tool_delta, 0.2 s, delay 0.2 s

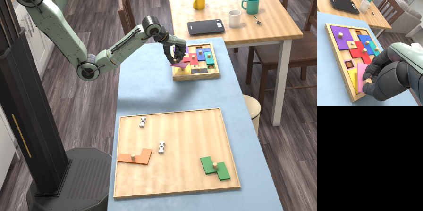R -8 940 1551, 0 100 -1, 79 0 62, 6, tips 19 45 148, 31 70 150, 8 69 149, -13 51 67. Base. Camera 1848, -5 61 79, 100 9 0

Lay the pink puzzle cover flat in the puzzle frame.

R535541503500500467494t500507498i499496499m500497498r500500500
